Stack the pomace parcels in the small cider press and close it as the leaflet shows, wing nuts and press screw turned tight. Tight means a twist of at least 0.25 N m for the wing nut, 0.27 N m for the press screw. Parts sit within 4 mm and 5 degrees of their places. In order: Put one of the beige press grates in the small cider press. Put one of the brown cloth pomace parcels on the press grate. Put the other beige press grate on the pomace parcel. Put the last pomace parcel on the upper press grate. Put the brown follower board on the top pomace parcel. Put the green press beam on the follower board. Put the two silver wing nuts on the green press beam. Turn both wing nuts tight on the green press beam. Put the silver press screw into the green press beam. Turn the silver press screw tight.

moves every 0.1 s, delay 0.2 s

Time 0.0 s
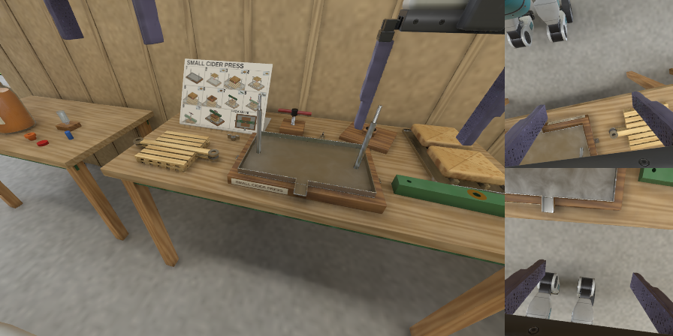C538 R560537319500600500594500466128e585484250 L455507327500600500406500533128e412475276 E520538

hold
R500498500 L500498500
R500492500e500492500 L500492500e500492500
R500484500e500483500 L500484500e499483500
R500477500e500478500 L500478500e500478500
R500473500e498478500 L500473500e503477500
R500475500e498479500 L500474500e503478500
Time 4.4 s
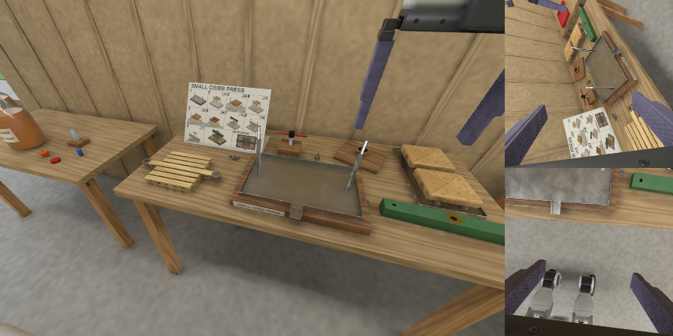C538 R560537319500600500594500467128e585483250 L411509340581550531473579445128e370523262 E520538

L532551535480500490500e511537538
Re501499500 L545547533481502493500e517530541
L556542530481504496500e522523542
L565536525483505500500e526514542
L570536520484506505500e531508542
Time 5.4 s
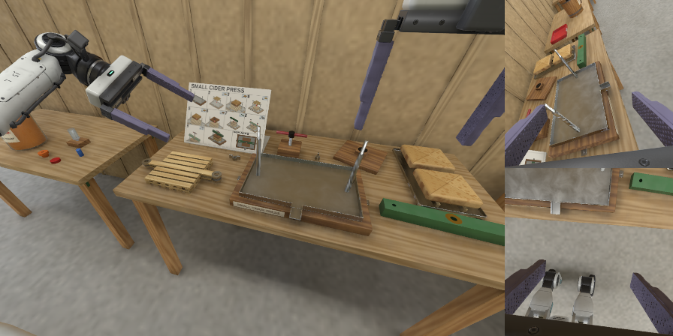C538 R560537319500600500594500467128e585484250 L465555367583555491470529409128e397541305 E520538

L541518502500502522500e539472520
L527517505503502523500e537473514
L513516509506501523500e533475510
L501513512508500523500e528474505
L491509515509499522500e524474502
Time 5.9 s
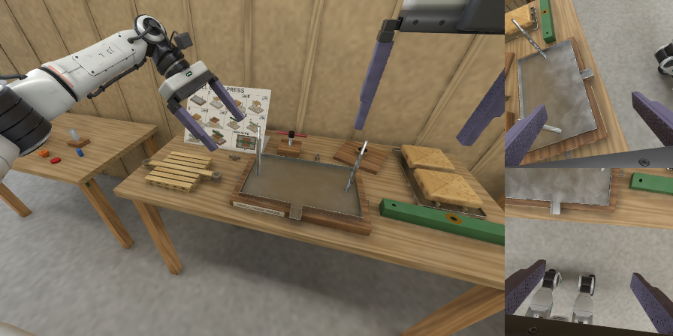C538 R560537319500600500594500467128e585484250 L487566369553583485456512411128e418527316 E520538

L484504518509499522500e523476499
L477500519509499521500e521478499
L472496520509499520500e516480496
L467493520509499518500e512483497
L463491519508499517500e509485496
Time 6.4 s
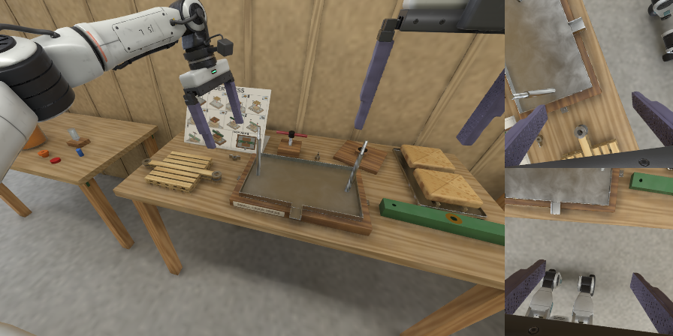C538 R560537319500600500594500467128e585483250 L479568378515599499453507412128e430514316 E520538

L462490517506500516500e507488495
L463489515505499514500e506489496
L466488512504499513500e505491496
L469487510504499511500e504492497
L474488508503499510500e504494497
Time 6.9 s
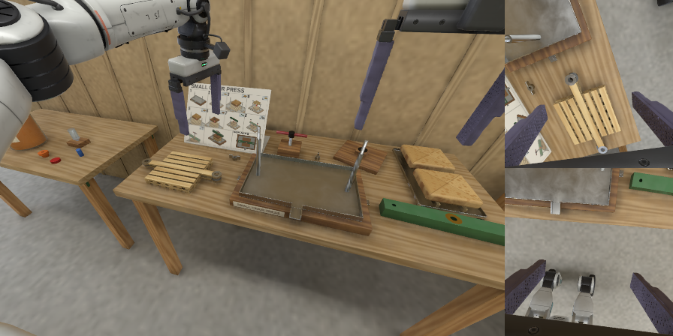C538 R560537319500600500594500467128e585483250 L459563387486598511453503412128e434508314 E520538

L479489506503499508500e502495499
L483491505502500506500e501495498
L487494503501500504500
L494496502501500503500
hold
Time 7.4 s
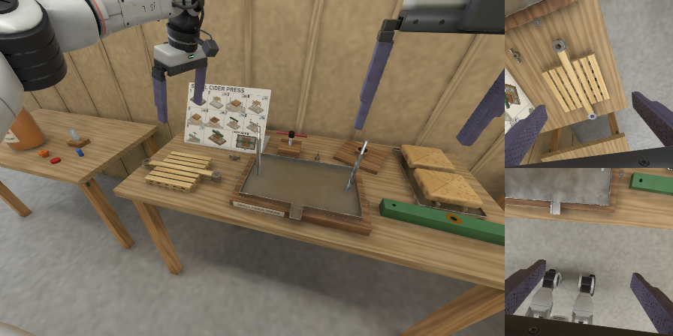C538 R560537319500600500594500467128e585483250 L447557391471595515454501411128e435505313 E520538

L500500500
hold
L499500500
R499500500500500500460 L500501500500500500460
R497505503500504501460 L500506500500500500460
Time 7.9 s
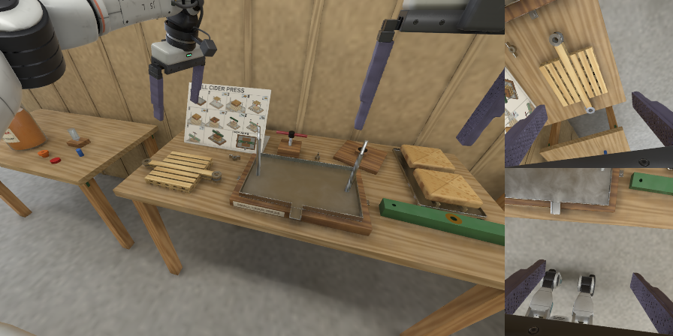C538 R560537319500600500594500466128e585483250 L446556391469594516454500411128e435505313 E520538

R493513506499508501460 L500514500500500500460
R487525511499516502500e500512513 L500528500
R480535516499523504461e500517518 L500540500499499500463
R477541519499527505500e499522521 L500547500e487521507
R476543520498529505500e496522521 L501549500500500499500
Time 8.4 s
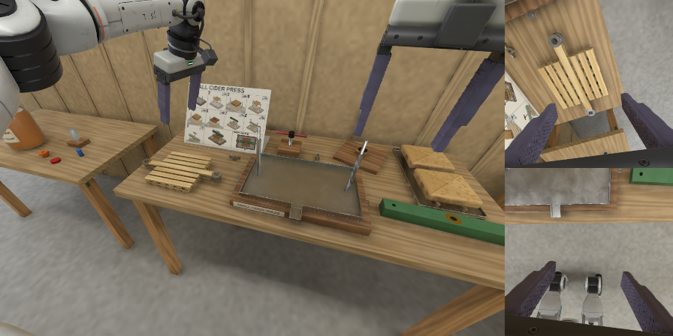C538 R556544323497600499587502450088e585488255 L446565391469594516454500411088e432508314 E520538

R475544521498530505500e495524521 L500550500
R475544521499530505500e496525520 L499549499
R475544521499530505500 L500550500
R475544521499530505500 L500550500
R475544521499530505500e491526517 L500548500
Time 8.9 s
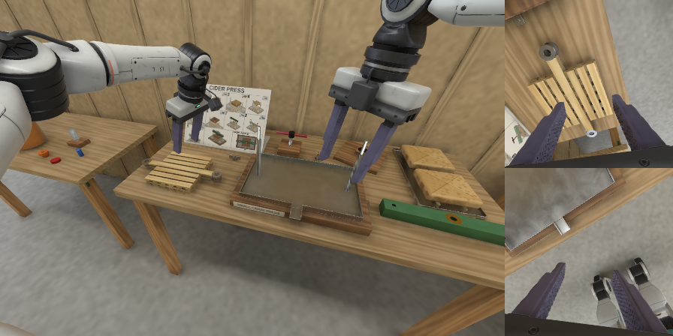C538 R542568333488599499547505412070e581501267 L446592391469594515454500411070e428520317 E520538

R475544521499530505500 L500544500e499526504
R476544522499530505500 L501534500
R476544522499530505500 L500522500
R477542521499529505500e486531512 L500510500
R479539520500527505500
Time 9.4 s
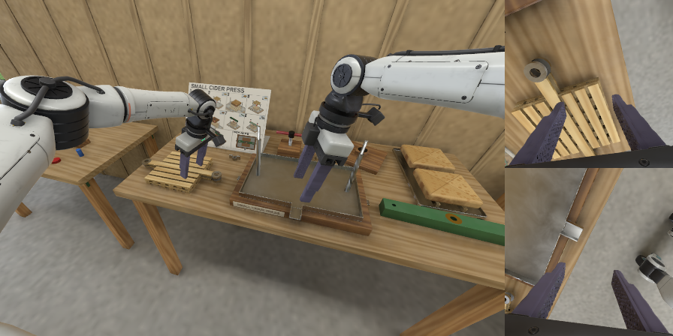C538 R528593345480598505492503400070e573516275 L446615391470594515454500411070e428531319 E520538

R484530516500521503500
R490519510500513502500
R495508505501506501500
R500502502501502500500
hold
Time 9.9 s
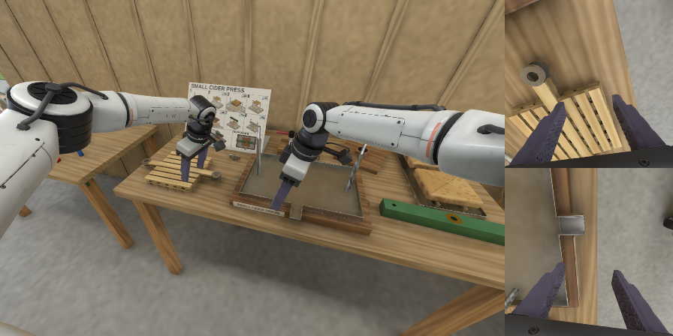C538 R520609353477597511455499411070e567527279 L446616391470594516454500411070e428531319 E520538

R500500500500500500500
hold
hold
R500500500 B500500505
B500500515
B500500526
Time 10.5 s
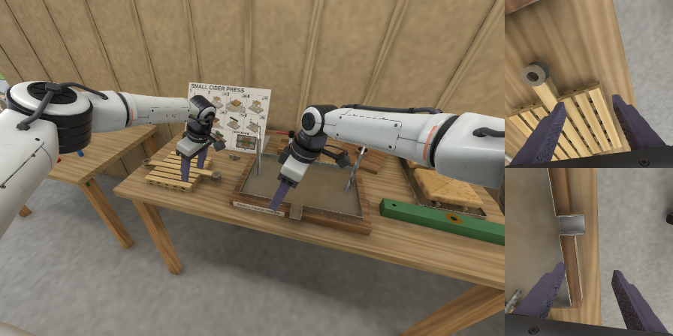C538 R519609353477597512454500411070e567527279 L446616391470594516454500411070e428531319 E520538

R499500500 L498500500 B500500537
R499500500 B500500547
B500500556
R499500500 L499501499 B500500564
R499500500 B500500570
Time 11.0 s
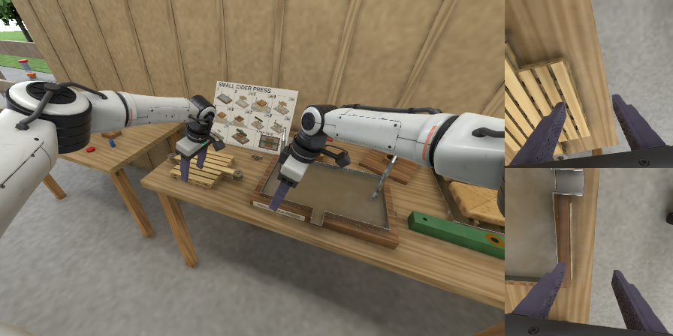C538 R519609353477597512454500411070e567527279 L446616391470594516454500411070e428531319 E520538

L499500500 B500500574
R499500500 B500500577
L500500500500499500500 B500500578
B500500578
L500500499 B500500575
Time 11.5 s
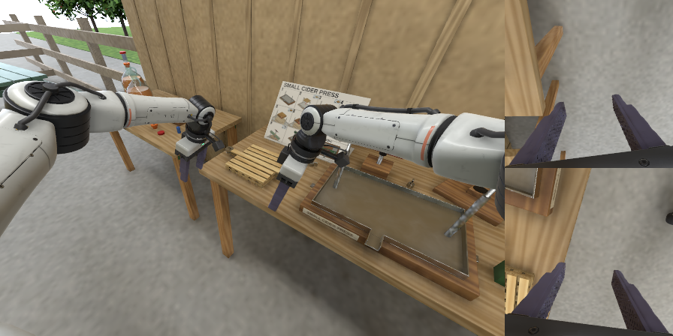C538 R519609353477597512454500411070e568527277 L445616390470594516454500411070e431531321 E520538

B500500571
B500500565
B500500558
L501500500 B500500550
R501500500 B500500540
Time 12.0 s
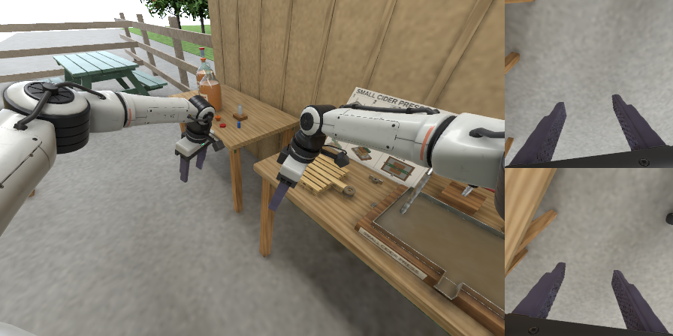C538 R519609353477597512454500411070e566527279 L445616390470594515455500411070e427531319 E520538

L501500500 B500500530
R502500500 B500500519
L502500500
L502500501 B507500501
R501500500 B519500499
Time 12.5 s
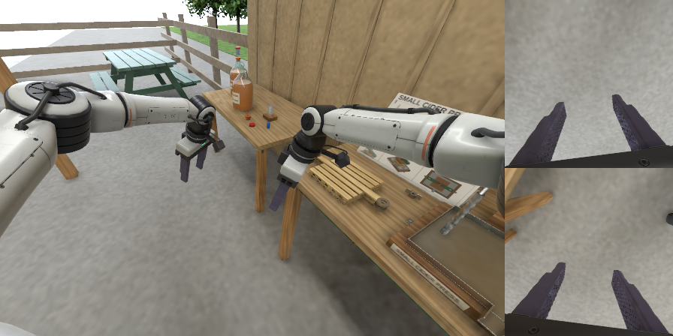C538 R519609353477597512454500411070e567527279 L446616390470594515455500411070e428531319 E520538

B533500500
L500502501499501500500 B545500500
B553500500
B559500500
B562500500
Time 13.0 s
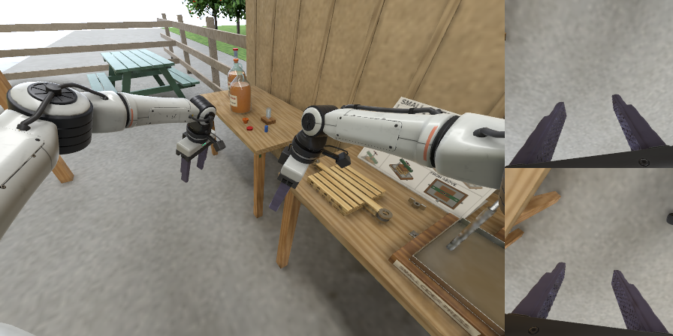C538 R520609353477597512454500411070e566527276 L446616391470594515454500411070e427531317 E520538

B561500500
B556500500
B549500500
B540500500
B529500500
